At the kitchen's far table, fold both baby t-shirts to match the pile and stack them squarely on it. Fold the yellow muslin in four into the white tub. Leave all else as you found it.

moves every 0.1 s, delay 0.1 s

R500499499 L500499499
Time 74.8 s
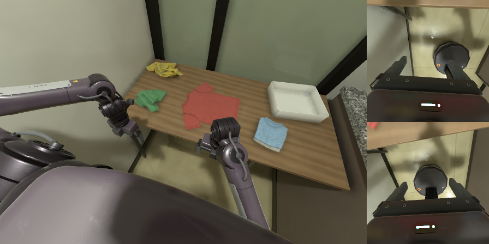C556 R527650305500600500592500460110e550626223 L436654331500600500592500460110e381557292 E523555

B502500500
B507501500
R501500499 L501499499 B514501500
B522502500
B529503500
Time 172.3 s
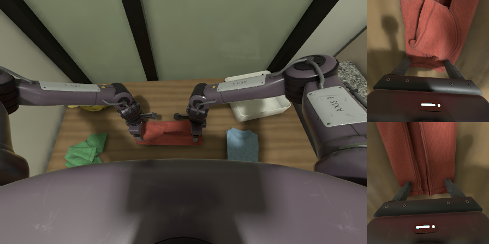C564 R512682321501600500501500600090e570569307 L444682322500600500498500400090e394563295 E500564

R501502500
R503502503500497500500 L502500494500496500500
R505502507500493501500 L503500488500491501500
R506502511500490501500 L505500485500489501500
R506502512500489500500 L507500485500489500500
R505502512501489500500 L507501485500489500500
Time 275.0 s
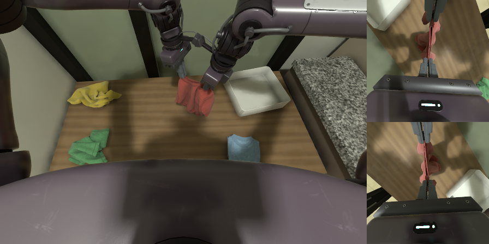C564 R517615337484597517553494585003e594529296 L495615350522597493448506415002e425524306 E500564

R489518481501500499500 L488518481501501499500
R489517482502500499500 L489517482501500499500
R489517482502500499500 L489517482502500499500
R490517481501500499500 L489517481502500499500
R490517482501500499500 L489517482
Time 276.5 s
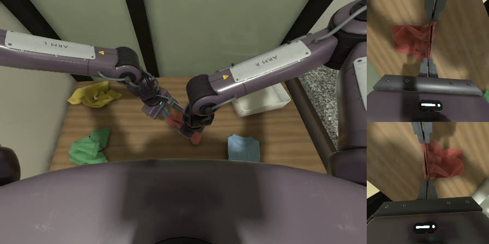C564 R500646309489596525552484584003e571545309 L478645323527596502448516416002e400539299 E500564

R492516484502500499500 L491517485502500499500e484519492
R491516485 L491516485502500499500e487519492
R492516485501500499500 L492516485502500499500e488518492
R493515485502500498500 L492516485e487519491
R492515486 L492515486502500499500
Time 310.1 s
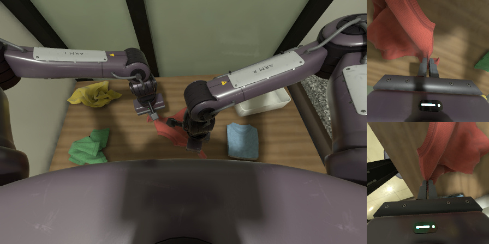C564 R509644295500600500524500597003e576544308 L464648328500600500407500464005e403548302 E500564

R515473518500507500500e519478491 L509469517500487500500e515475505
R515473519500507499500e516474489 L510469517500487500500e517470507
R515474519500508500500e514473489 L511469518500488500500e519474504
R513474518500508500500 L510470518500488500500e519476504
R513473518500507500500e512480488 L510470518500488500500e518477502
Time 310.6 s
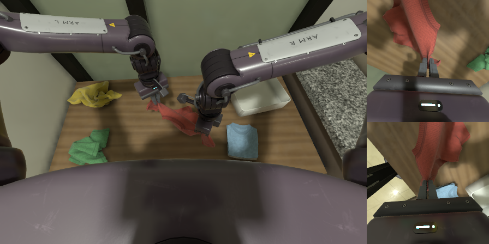C564 R517630305500600500538500592003e586531302 L470631339500600500418500442005e411534304 E500564

R512474517500506500500e508477488 L509471517500490500500e517482502
R511475516500505499500e507481489 L508472516500491501500e518481501
R510476515500504499500e507487490 L508473515501492501500e518483501
R510476515500504500500e505485490 L508474515501493500500e518483500
R510477515500504500500e503481489 L508475515500493500500e520482499
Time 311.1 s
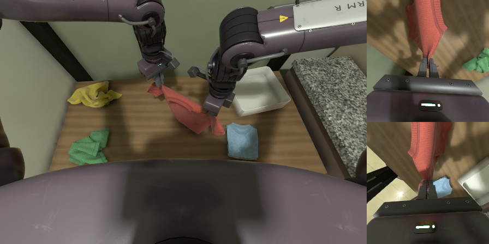C564 R523615315500600500547500588003e590520295 L474616348500600500430500429005e420523304 E500564

R509478514500503500500e501484490 L508476514500494500500e520487500
R508479513500503500500e501489493 L507478512500494500500e518492501
R508480512500503499500e499487493 L507479512500494500500e519490500
R507481512500503499500e496485492 L506481512501495500500e520488498
R506482511500503500500e497488494 L505482511501496500500e519492499
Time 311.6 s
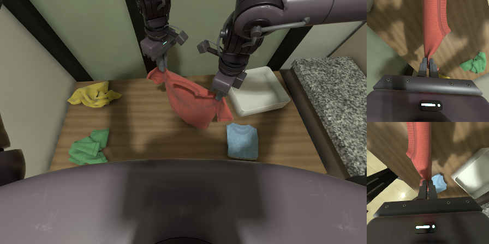C564 R528605322500600500552500585003e591514290 L478605355500600499438499421005e427517303 E500564

R506484510500503500500e498492496 L505482509500496500500e518496500
R505486509 L505485508500496500500
R503491504 L503491505
R500497500500501500500 L500497501500499500500
hold
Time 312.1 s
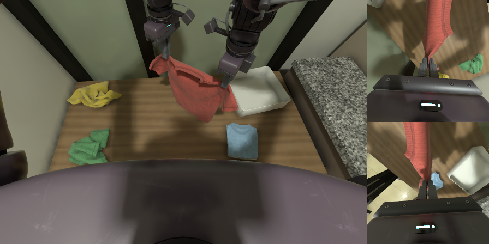C564 R531597328500600499555501583003e590509287 L481597361500600500444500417005e435514303 E500564

hold
L499499498
R500499499
R500499499 L499499498
L498499498
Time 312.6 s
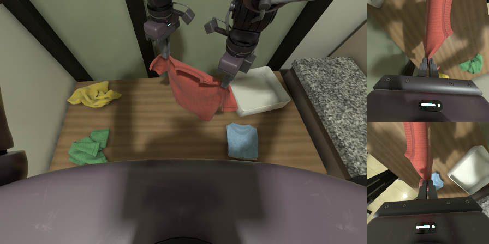C564 R531597328500600499556501583003e591509287 L481597361500600500444499417005e435514303 E500564

hold
L498500498
hold
hold
hold
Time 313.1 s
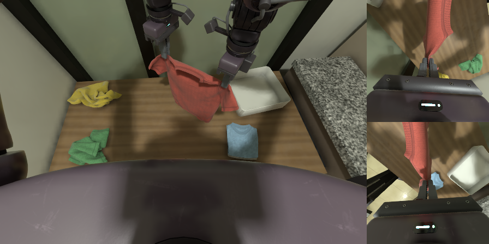C564 R531597328500600499556501583003e591509287 L481597361500600500444500417005e434514303 E500564

hold
hold
hold
hold
hold
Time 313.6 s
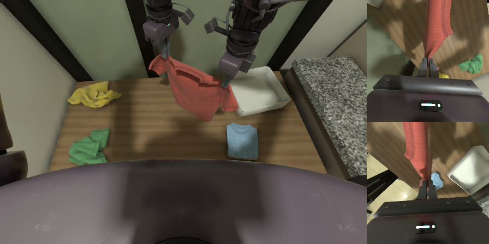C564 R531597328500600499556501583003e591509287 L481597361500600500444499417005e434514303 E500564

hold
hold
hold
hold
hold
hold
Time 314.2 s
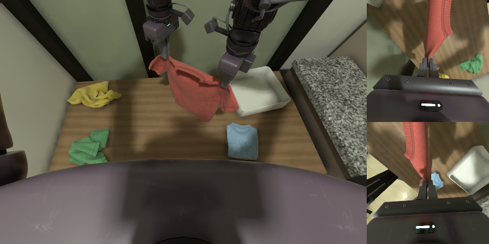C564 R531597328500600499556501583003e591509287 L481597361500600500444499417005e434514303 E500564

hold
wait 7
Re501508506
Re504516509
Re504520510
Re504521510
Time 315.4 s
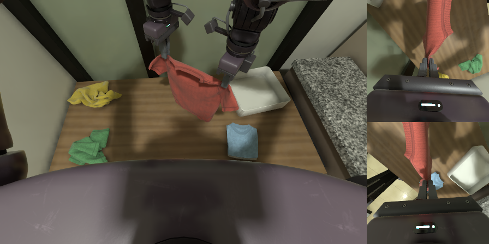C564 R531597328500600499556501583003e592512289 L481597361500600500444500417005e434514303 E500564

R503500503e503518509 L502499503
R509500512 L508499512
R513500519 L513501519
R515502520 L514503521
R514503519501500499500 L514504519
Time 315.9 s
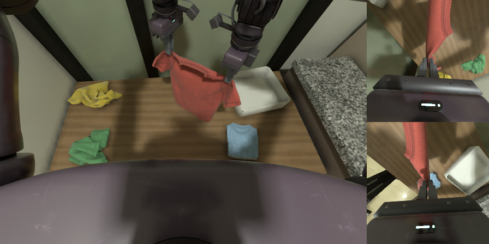C564 R535598334500600499556501583003e594519292 L485597367500600499444499417005e442516304 E500564

R513503517 L512504517
R510504515 L509504515
R508506512 L508506512e529517499
R506507508 L506507508
R503507505501500500500 L502508504501499500500
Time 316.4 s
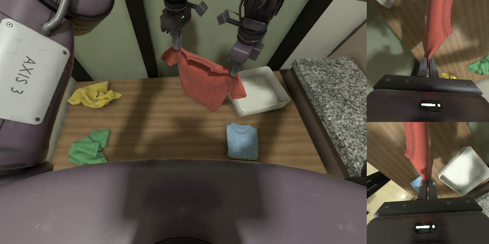C564 R542601344500600500556500583003e593522293 L492601377500600499444499417005e462525304 E500564

R499509500502500499500 L499510499502499499500
R495512494 L494513493502500499500
R492515488502500498500 L490516488502500499500
R489518483503500498500 L487519483503500498500
R487521480 L486521480503500498500
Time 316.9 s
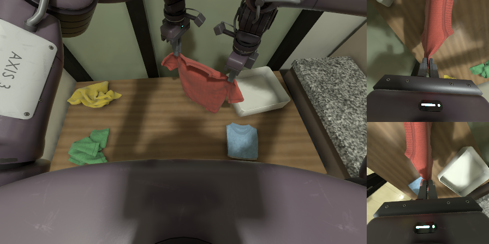C564 R539609340503600504555495583003e594525293 L489609374502600503444503417005e448525307 E500564

R487521480502500499500e496506505 L486520479503500498500
R487520481503500498500 L488520479502500498500
R488519481503500498500 L488519480502500498500
R488519481502500499500 L487519481502500499500
R487519480502501499500 L487519481502500499500
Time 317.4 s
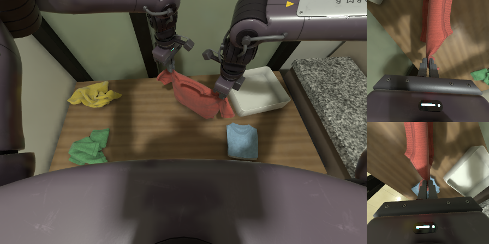C564 R533621330505600508555490583003e593528297 L483621364505600508445509417005e429526307 E500564

R487518480502501498500 L487519480502500498500
R487518480502500498500 L487518480502500498500
R487518480502500499500 L486518480502500499500
R487518479503500499500 L486519479503500499500
R488518480503500498500 L487518479503500498500
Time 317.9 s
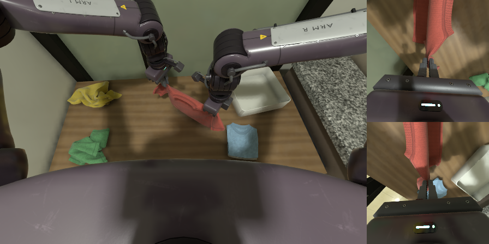C564 R527630321508599512555486582003e588532301 L477630354507599511445514418005e418530306 E500564

R488518480502500498500e480508511 L487518480502500498500
R487518480502500498500e479509511 L487518481502500499500
R487518481502500499500e478511510 L487519480502500499500
R489519481502500499500 L488518480502500498500
R489519481502500499500 L488518481502500498500
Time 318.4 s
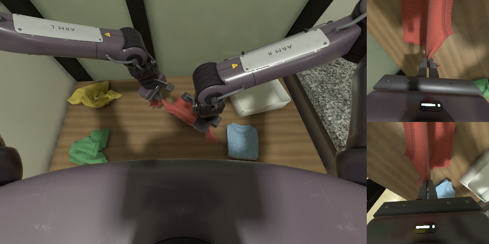C564 R519642310511598516555480581003e574539308 L469642343511598516445520418005e405535301 E500564

R489518481503500498500 L488518482502500499500
R489518482 L489518482502500499500e483517492
R489518482502500499500 L489518482502500499500e481521490
R489517482502500499500 L489517482502500499500e482520489
R490516482502500498500 L489516482503500499500
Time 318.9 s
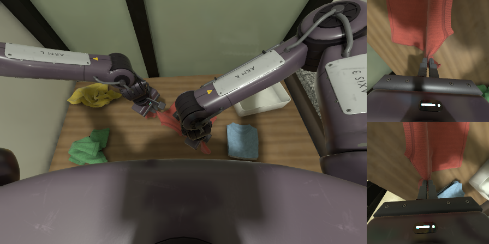C564 R513651301514597520554476581003e563546311 L463651334513597519446523419005e397542297 E500564

R491515482502500498500 L490515483503500498500
R490514483502500499500 L490514483e484515487
R491513483502500499500 L490513483502500499500e483518484
R491513484502500499500 L490513484502500499500e486516484
R491512484502500499500 L491512484502500499500e485515483
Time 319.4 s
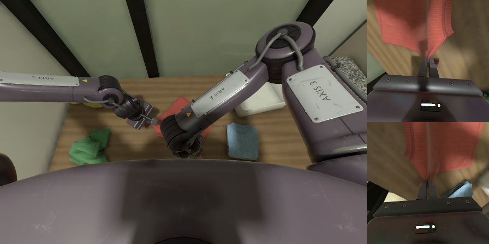C564 R508660292516596523553472580003e548555311 L457660325516596524447528420005e387551290 E500564

R491511484502500499500 L491510485502500499500e485513482
R492510484502500499500 L491510484502500499500e488507485
R492509485502500499500 L492509485502500499500e490507485
R493509486502500499500 L492509487502500499500e489510482
R495507490e490514494 L492508487e490509482
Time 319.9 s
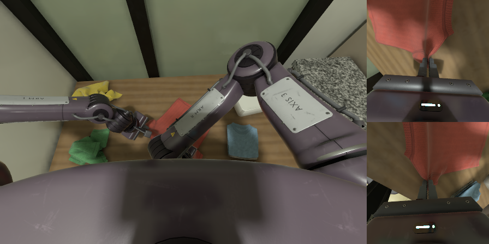C564 R502666284518595527552468579003e536563309 L452666317518595527447532421005e380557280 E500564

R497503494e498510497 L493507487502500499500e492505485
Re500503499 L495505490e494502490
L498502495
hold
hold
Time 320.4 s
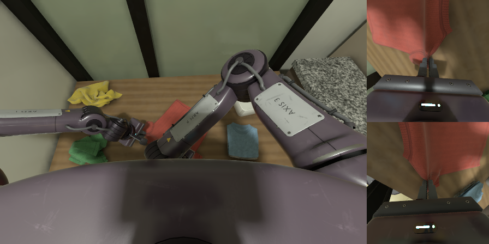C564 R501667282518594527552467579003e533566307 L449669313519594529448534422005e376559273 E500564

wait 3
L502500500
hold
hold
L501499499
hold
hold
